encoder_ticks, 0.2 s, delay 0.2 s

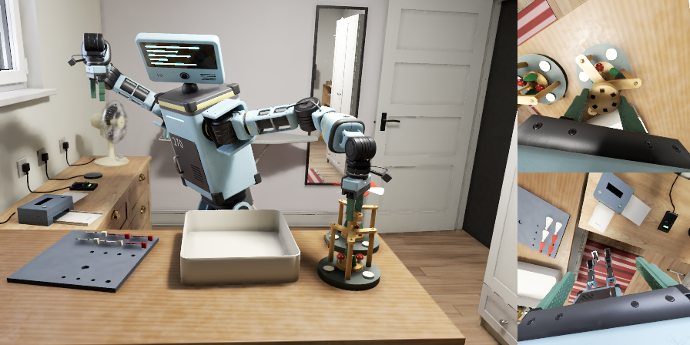R joints 138 28 -78 89 -61 115 -109, 412 -132 490, 0 0 -100, 0 -100 0, 110. L joints 82 132 -96 63 117 -76 -144, -83 817 208, 0 0 -100, 94 33 0, 52. Torso joints 473. Base. Camera 871 1632 666, -56 -78 -27, -82 58 3
3619,2365,1165,3066,1359,3355,810,110,2983,3545,954,2759,3380,1181,410,52,473,0,0,2048

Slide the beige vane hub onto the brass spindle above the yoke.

3619,2365,1165,3066,1359,3355,810,110,2983,3546,954,2760,3379,1181,410,68,473,0,0,2048
